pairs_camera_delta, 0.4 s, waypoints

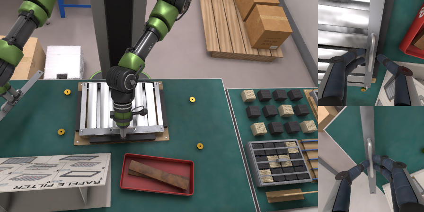R -551 -27 818, -14 45 88, 91 40 -6, 4, tips 0 -10 145, 12 11 146, -12 10 147. L -139 80 852, -15 45 88, 11 89 -43, 27, tips 0 23 146, 12 -22 147, -12 -21 147. Base. Camera 877, 14 -45 -88

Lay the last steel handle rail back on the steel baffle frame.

R: position x=+1 y=-2 z=-3 rotation rx=+0.2 ry=+0.1 rz=+0.0 grip=-4 thumb thumb_x=+0 thumb_y=+9 thumb_z=-4 index index_x=+0 index_y=-7 index_z=-3 middle middle_x=+0 middle_y=-9 middle_z=-3 | L: position x=+0 y=+0 z=+0 rotation rx=-0.2 ry=+0.5 rz=+0.6 grip=+1 thumb thumb_x=+0 thumb_y=+1 thumb_z=+0 index index_x=+0 index_y=+0 index_z=+0 middle middle_x=+0 middle_y=+0 middle_z=+0 | base forward=+0 left=+0 turn_left=+0.0
